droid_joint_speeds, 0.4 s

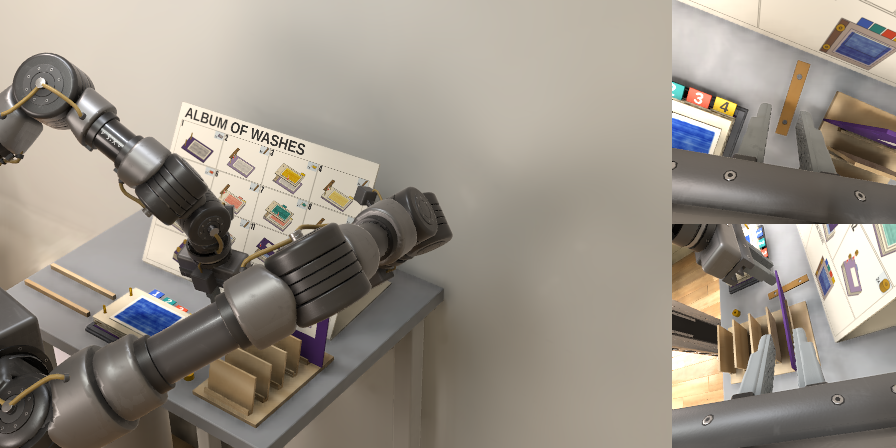R joints 123 31 -140 75 -15 75 -99, 585 -210 154, -29 67 -68, 96 16 -25, 20. L joints 126 -14 -120 90 -59 23 32, 514 -44 60, 22 8 -97, 32 -95 -1, 26. Torso joints 528. Camera -325 -1206 1136, 57 61 -54, 72 -69 -2

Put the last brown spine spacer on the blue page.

[0.00, 0.00, 0.00, 0.00, 0.00, 0.00, 0.00, 0.82, -0.01, -0.02, -0.01, -0.04, 0.04, -0.01, -0.13, 0.76, 0.000]
